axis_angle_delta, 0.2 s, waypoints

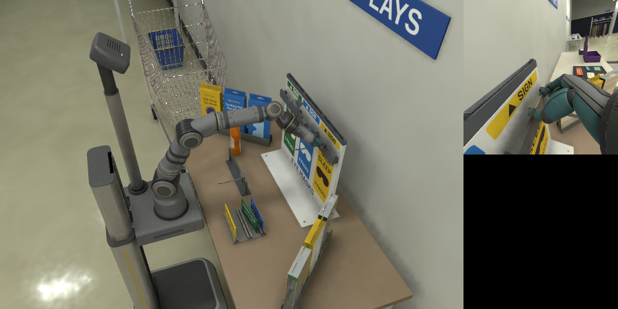R 637 -161 387, 81 -1 -59, -1 -100 0, 12, tips 13 22 104, 13 57 105, 5 38 53. Base. Camera 10 -1111 1344, 21 70 -68, 95 -30 -3

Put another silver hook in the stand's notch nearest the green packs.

position: 0.0 0.1 -0.5; rotation: 0.99 0.17 0.00 0.2; gripper: 0.0; thumb: 0.1 1.5 -0.5; index: 0.2 -1.5 -0.4; middle: 0.0 0.0 0.0
base: 0.0 0.0 0.0
